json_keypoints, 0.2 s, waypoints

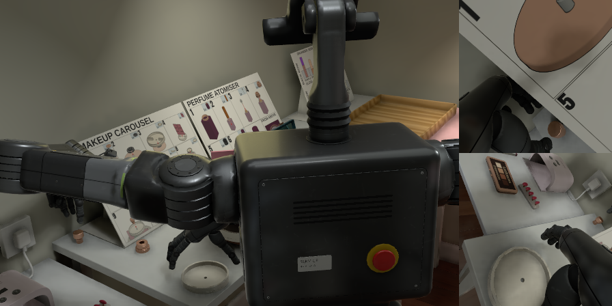R 308 223 821, 0 0 -100, 4 100 0, 96, tips 15 -27 114, 21 120 115, 4 121 116, -12 121 112, -28 118 91. L 525 562 864, 0 0 -100, -79 -62 -1, 44, tips 15 -17 124, 24 -76 125, 6 -76 126, -10 -40 66, -22 -39 59. Base. Camera -756 178 1524, 93 -3 -37, -5 -100 -6
{"right": {"points": [308.5, 223.0, 941.0, 306.3, 165.2, 820.9, 310.4, 281.2, 821.1], "thumb": [14.9, -27.2, 114.0], "index": [21.2, 120.4, 114.8], "middle": [4.1, 121.3, 115.9], "ring": [-12.2, 121.4, 112.4], "little": [-28.5, 118.1, 91.2]}, "left": {"points": [524.3, 561.9, 983.8, 499.6, 542.8, 863.6, 549.8, 582.1, 864.0], "thumb": [15.1, -17.3, 124.0], "index": [24.2, -76.1, 125.3], "middle": [6.1, -75.9, 125.5], "ring": [-9.9, -40.3, 66.0], "little": [-21.6, -39.3, 59.5]}, "base": [0.0, 0.0, 0.000]}

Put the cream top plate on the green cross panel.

{"right": {"points": [308.9, 222.3, 921.2, 306.9, 164.6, 801.1, 310.9, 280.5, 801.3], "thumb": [14.9, -27.8, 114.0], "index": [21.1, 120.5, 114.7], "middle": [4.1, 121.4, 115.8], "ring": [-12.3, 122.1, 111.8], "little": [-28.6, 118.3, 91.4]}, "left": {"points": [524.4, 561.7, 983.3, 499.8, 542.6, 863.1, 549.9, 581.9, 863.5], "thumb": [15.4, -17.4, 124.5], "little": [-21.4, -39.3, 59.5]}}
